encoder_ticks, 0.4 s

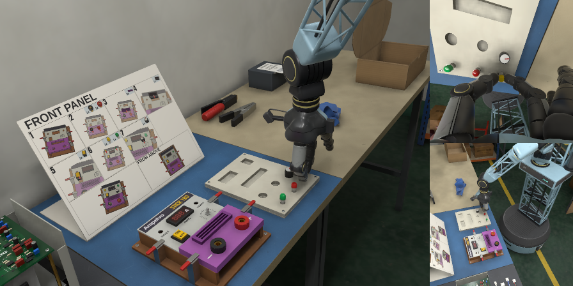R joints -30 51 -45 120 61 36 48, 604 -75 46, -2 -5 -100, -28 -96 5, 8, tips 0 -17 175, 30 116 164, 0 15 177, -30 115 164. Torso joints 548. Camera 592 814 621, 23 -85 -48, -97 -22 -7
1704,2633,1534,3415,2741,2455,2595,8,0,-17,175,30,116,164,0,15,177,-30,115,164,548

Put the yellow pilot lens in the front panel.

1647,2603,1472,3395,2673,2516,2674,0,0,-9,172,30,103,173,0,1,172,-30,103,173,548
